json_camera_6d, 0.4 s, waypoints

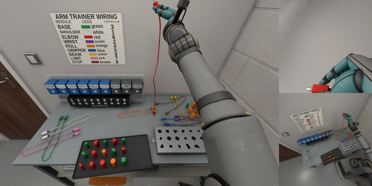R 66 -304 389, -67 -70 24, 68 -46 57, 1, tips 7 29 104, 13 48 106, 5 38 53. Base. Camera 667, 0 -77 -63
{"arm": {"position": [0.066, -0.304, 0.389], "rotation": [0.288, -0.542, -0.790, 0.682, -0.463, 0.566], "gripper": 0.001, "thumb": [0.007, 0.029, 0.104], "index": [0.013, 0.048, 0.106], "middle": [0.005, 0.038, 0.053]}, "base": [0.000, 0.000, 0.000]}

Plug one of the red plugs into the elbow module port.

{"arm": {"position": [0.023, -0.259, 0.434], "rotation": [0.083, -0.751, -0.655, 0.354, -0.592, 0.724], "gripper": 0.001, "thumb": [0.011, 0.042, 0.100], "index": [0.015, 0.036, 0.101], "middle": [0.005, 0.038, 0.053]}, "base": [0.000, 0.000, 0.000]}
